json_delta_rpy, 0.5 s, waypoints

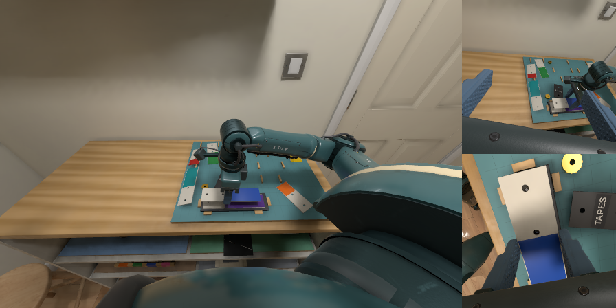R 357 -182 71, 5 8 -100, 87 -50 0, 49. L 344 133 422, 63 -66 -41, -72 -70 3, 110. Base. Head -31 40. Camera 102 -44 468, 66 -39 -64, -51 -86 0

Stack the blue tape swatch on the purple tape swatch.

{"right": {"position": {"x": 0.0, "y": -0.2, "z": -6.8}, "rotation": {"roll": -0.7, "pitch": -0.1, "yaw": 0.1}, "grip": 0.32}, "left": {"position": {"x": 0.1, "y": 0.2, "z": -0.1}}, "base": {"forward": -0.1, "left": -0.1, "turn_left": 0.0}, "head": {"pan": 0.2, "tilt": 0.0}}
